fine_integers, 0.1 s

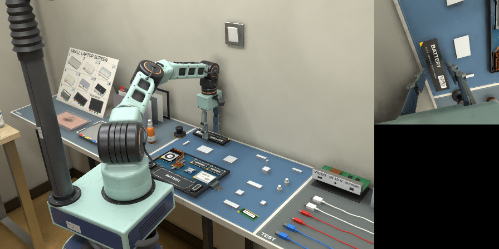R 698 108 822, 1 1 -100, -98 19 -1, 61. Base. Camera -665 -659 1655, 75 49 -45, 52 -85 -6
69826,10810,82202,-19968,24107,-11,6133,0,0,0

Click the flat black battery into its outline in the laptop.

69815,10821,81630,-19962,24100,-16,6135,-4,12,0
